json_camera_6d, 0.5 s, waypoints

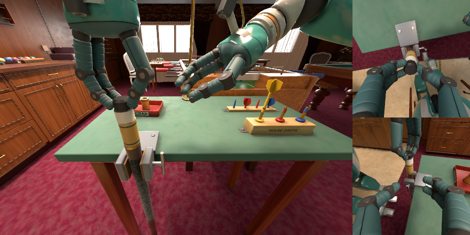R 26 -55 227, -79 60 10, -26 -48 84, 47, tips 0 -33 145, 12 32 146, -12 32 146. L -90 -31 196, 0 88 47, 97 12 -21, 18, tips 0 18 144, 12 -17 145, -12 -17 146. Base. Head -8 30. Camera 231, 0 -87 -49
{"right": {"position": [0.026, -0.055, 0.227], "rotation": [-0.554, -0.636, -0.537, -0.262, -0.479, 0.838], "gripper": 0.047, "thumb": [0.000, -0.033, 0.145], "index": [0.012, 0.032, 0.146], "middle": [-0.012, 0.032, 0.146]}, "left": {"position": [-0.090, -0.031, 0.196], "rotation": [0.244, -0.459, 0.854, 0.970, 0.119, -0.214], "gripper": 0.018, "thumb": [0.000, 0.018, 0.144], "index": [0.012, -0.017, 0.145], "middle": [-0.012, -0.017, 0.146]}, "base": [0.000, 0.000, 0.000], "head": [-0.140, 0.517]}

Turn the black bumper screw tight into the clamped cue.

{"right": {"position": [0.026, -0.054, 0.227], "rotation": [-0.554, -0.636, -0.537, -0.262, -0.479, 0.838], "gripper": 0.047, "thumb": [0.000, -0.032, 0.145], "index": [0.012, 0.031, 0.146], "middle": [-0.012, 0.032, 0.146]}, "left": {"position": [-0.091, -0.034, 0.195], "rotation": [0.971, -0.117, 0.210, 0.241, 0.465, -0.852], "gripper": 0.003, "thumb": [0.000, -0.013, 0.128], "index": [0.012, 0.005, 0.136], "middle": [-0.012, 0.007, 0.135]}, "base": [0.000, 0.000, 0.000], "head": [-0.139, 0.517]}
